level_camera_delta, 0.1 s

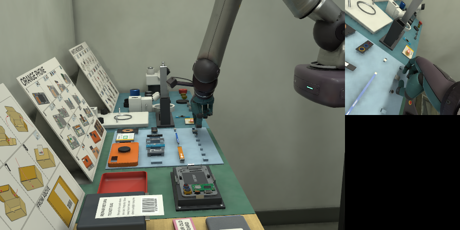R 74 382 1286, 0 100 -1, -6 1 100, 11, tips 17 29 106, 18 65 108, 6 44 74, -10 41 66, -21 39 59. Base. Camera 406, -1 25 97, 100 2 0

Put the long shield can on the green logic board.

R500503500500500500501t500500500i500500500r500500500l500500500 B500500500
